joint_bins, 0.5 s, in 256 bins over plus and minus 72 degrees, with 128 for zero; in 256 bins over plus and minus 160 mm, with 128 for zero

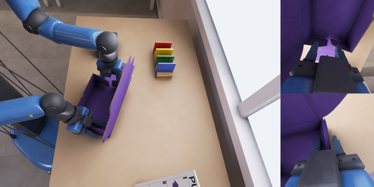R joints -24 -15 105 -20 -60 37, 441 -132 35, 57 -8 -82, -14 -99 0, 37. L joints -17 6 99 0 -105 -80, 455 101 83, 0 0 -100, -99 12 0, 58. Torso joints 772. Base. Camera 585 -327 769, 1 48 -88, 99 13 8

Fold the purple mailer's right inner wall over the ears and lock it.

128 128 127 128 128 128 51 128 128 128 128 127 128 156 129 128 128 128
